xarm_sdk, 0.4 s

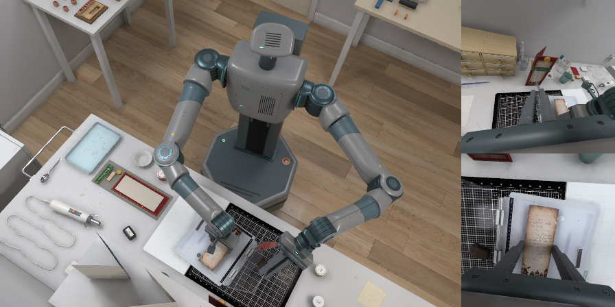R 683 52 44, 0 0 -100, -28 -96 0, 75. L 776 243 245, 58 -47 -66, -25 -88 41, 10. Base. Camera 1116 173 1676, -45 -12 -88, -34 94 4
right.set_servo_cartesian([682.8, 51.9, 43.6, 179.9, -0.1, -16.3])
right.set_gripper_position(496)
left.set_servo_cartesian([776.2, 242.5, 245.4, 148.3, -39.2, 5.1])
left.set_gripper_position(70)
base.move(0.0, 0.0, 0.0)

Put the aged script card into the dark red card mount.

right.set_servo_cartesian([669.4, -3.5, 77.9, 179.9, -0.2, -3.3])
right.set_gripper_position(489)
left.set_servo_cartesian([772.0, 228.0, 250.2, 153.0, -40.5, 1.6])
left.set_gripper_position(69)
